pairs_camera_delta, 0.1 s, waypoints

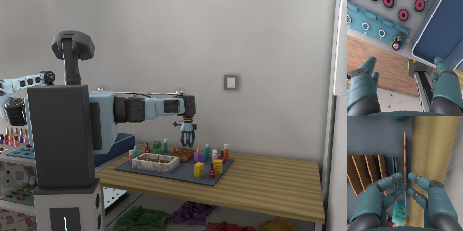R 82 167 1797, 3 98 20, 42 -19 89, 10, tips 19 -13 131, 19 13 131, -19 13 131, -19 -13 131. L -676 9 1728, 2 98 20, 100 -2 -1, 112, tips 19 66 131, 19 -66 131, -19 -66 131, -19 66 131. Base. Camera 599, -2 -98 -20

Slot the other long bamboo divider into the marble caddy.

R: position x=+0 y=+0 z=+0 grip=-1 thumb thumb_x=+0 thumb_y=+0 thumb_z=+0 index index_x=+0 index_y=-1 index_z=+0 middle middle_x=+0 middle_y=-1 middle_z=+0 ring ring_x=+0 ring_y=+1 ring_z=+0 | L: position x=+0 y=+0 z=+0 rotation rx=+0.1 ry=+0.0 rz=+0.0 | base forward=+0 left=+0 turn_left=+0.0
